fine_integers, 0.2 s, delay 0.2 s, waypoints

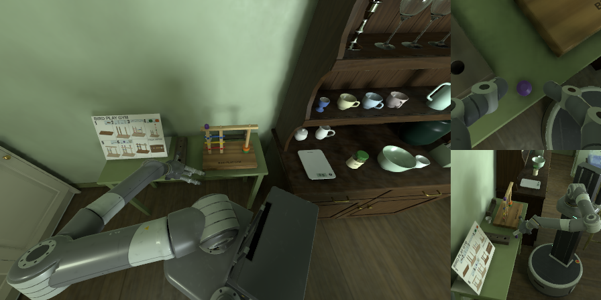R 423 -244 857, -6 -59 -80, -100 9 0, 43, tips 0 -35 176, 30 124 157, 0 32 178, -30 125 156. Base. Head -62 52. Camera -24 91 1693, 29 -54 -79, -88 -47 0
42343,-24448,85676,17602,-19250,5793,4349,0,-3462,17551,3034,12356,15735,0,3217,17761,-3034,12498,15647,0,0,0,-10823,9092

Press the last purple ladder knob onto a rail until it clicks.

42463,-24271,84576,17624,-19263,5771,4364,0,-3332,17539,3034,12433,15638,0,3207,17753,-3034,12558,15685,-31,-1,7,-10809,9087
